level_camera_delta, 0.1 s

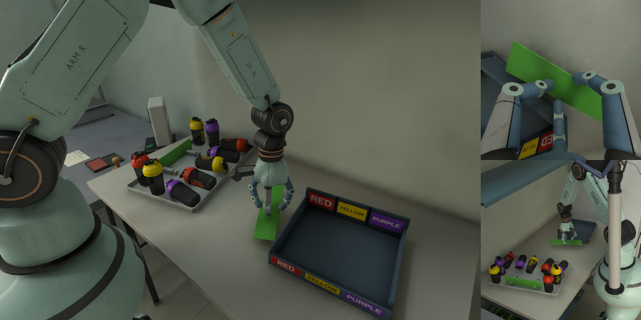R 53 466 533, -2 100 -6, 23 6 97, 41, tips 0 -21 143, 30 12 146, -30 12 146. Base. Camera 516, -3 51 86, 100 5 0

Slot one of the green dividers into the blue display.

R504462499500497500485t500500500i485497495m515497496 B500500500
